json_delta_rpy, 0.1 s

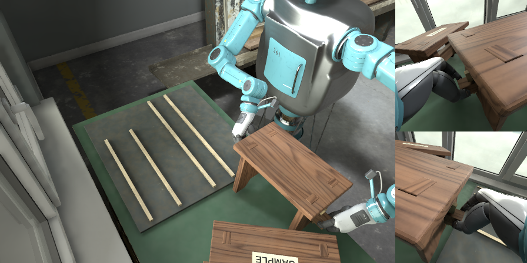R 459 201 133, -4 50 -86, 100 6 -1, 11, tips 15 28 124, 15 64 125, 7 45 63. L 437 530 131, 3 -49 -87, -100 -6 0, 11, tips 15 -28 124, 15 -64 125, 7 -44 63. Base. Camera 995 705 986, -37 -58 -73, -84 54 0

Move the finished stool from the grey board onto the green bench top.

{"right": {"position": {"x": -0.7, "y": 0.1, "z": -2.0}, "grip": 0.00}, "left": {"position": {"x": 0.1, "y": -0.5, "z": -2.1}, "grip": 0.00}}
